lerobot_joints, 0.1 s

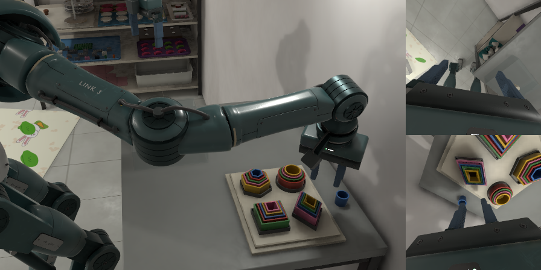R joints 53 69 -38 52 -102 87 135, 464 -635 83, 19 8 -98, -36 93 1, 35. L joints 103 12 -95 84 -77 89 -109, 465 -5 188, 0 0 -100, 0 -100 0, 110. Torso joints 374. Base. Camera -113 -929 612, 53 62 -58, 76 -65 0
{"right_j1.pos": 52.8, "right_j2.pos": 68.8, "right_j3.pos": -38.0, "right_j4.pos": 51.7, "right_j5.pos": -101.5, "right_j6.pos": 86.6, "right_j7.pos": 135.2, "right_grip.pos": 32, "left_j1.pos": 103.2, "left_j2.pos": 11.7, "left_j3.pos": -95.5, "left_j4.pos": 83.6, "left_j5.pos": -76.9, "left_j6.pos": 88.8, "left_j7.pos": -108.9, "left_grip.pos": 100, "t1.pos": 374.3, "forward.pos": 0.0, "left.pos": 0.0, "turn_left.pos": 0.0}

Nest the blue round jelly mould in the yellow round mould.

{"right_j1.pos": 52.8, "right_j2.pos": 67.0, "right_j3.pos": -38.0, "right_j4.pos": 49.7, "right_j5.pos": -104.7, "right_j6.pos": 82.0, "right_j7.pos": 150.7, "right_grip.pos": 32, "left_j1.pos": 103.2, "left_j2.pos": 11.7, "left_j3.pos": -95.5, "left_j4.pos": 83.6, "left_j5.pos": -76.9, "left_j6.pos": 88.8, "left_j7.pos": -108.9, "left_grip.pos": 100, "t1.pos": 374.3, "forward.pos": 0.0, "left.pos": 0.1, "turn_left.pos": 0.0}
